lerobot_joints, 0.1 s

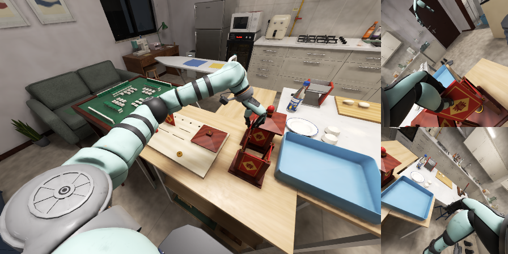R joints 93 103 -48 131 -129 119 -146, 379 -323 427, -1 0 -100, 92 -40 -1, 81, tips 13 -10 103, 18 89 104, 3 90 105. L joints 77 42 -47 79 130 -90 -15, 537 56 269, -1 -7 -100, -2 100 -7, 0, tips 13 -30 104, 17 -42 105, 3 -43 105. Torso joints 260. Base. Head 33 38. Camera 122 46 612, 59 43 -68, 54 -84 -6
{"right_j1.pos": 92.6, "right_j2.pos": 102.9, "right_j3.pos": -47.7, "right_j4.pos": 130.9, "right_j5.pos": -129.0, "right_j6.pos": 119.1, "right_j7.pos": -145.8, "right_grip.pos": 100, "right_thumb_x.pos": 12.6, "right_thumb_y.pos": -10.3, "right_thumb_z.pos": 103.3, "right_index_x.pos": 17.8, "right_index_y.pos": 89.0, "right_index_z.pos": 104.3, "right_middle_x.pos": 3.4, "right_middle_y.pos": 89.6, "right_middle_z.pos": 105.3, "left_j1.pos": 76.9, "left_j2.pos": 41.8, "left_j3.pos": -47.3, "left_j4.pos": 78.8, "left_j5.pos": 129.9, "left_j6.pos": -89.5, "left_j7.pos": -14.8, "left_grip.pos": 0, "left_thumb_x.pos": 12.7, "left_thumb_y.pos": -29.9, "left_thumb_z.pos": 104.3, "left_index_x.pos": 17.4, "left_index_y.pos": -42.1, "left_index_z.pos": 105.5, "left_middle_x.pos": 3.2, "left_middle_y.pos": -43.2, "left_middle_z.pos": 105.4, "t1.pos": 260.3, "forward.pos": 0.0, "left.pos": 0.0, "turn_left.pos": 0.0, "pan.pos": 32.8, "tilt.pos": 38.0}

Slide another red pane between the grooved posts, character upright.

{"right_j1.pos": 92.6, "right_j2.pos": 102.9, "right_j3.pos": -47.7, "right_j4.pos": 130.9, "right_j5.pos": -129.0, "right_j6.pos": 119.1, "right_j7.pos": -145.8, "right_grip.pos": 100, "right_thumb_x.pos": 12.6, "right_thumb_y.pos": -10.3, "right_thumb_z.pos": 103.3, "right_index_x.pos": 17.8, "right_index_y.pos": 89.0, "right_index_z.pos": 104.3, "right_middle_x.pos": 3.4, "right_middle_y.pos": 89.6, "right_middle_z.pos": 105.3, "left_j1.pos": 75.2, "left_j2.pos": 41.5, "left_j3.pos": -47.5, "left_j4.pos": 79.6, "left_j5.pos": 127.5, "left_j6.pos": -87.9, "left_j7.pos": -15.3, "left_grip.pos": 0, "left_thumb_x.pos": 13.0, "left_thumb_y.pos": -37.9, "left_thumb_z.pos": 101.7, "left_index_x.pos": 17.1, "left_index_y.pos": -38.0, "left_index_z.pos": 104.2, "left_middle_x.pos": 3.5, "left_middle_y.pos": -39.9, "left_middle_z.pos": 104.2, "t1.pos": 260.2, "forward.pos": 0.0, "left.pos": -0.1, "turn_left.pos": 0.0, "pan.pos": 32.7, "tilt.pos": 37.9}
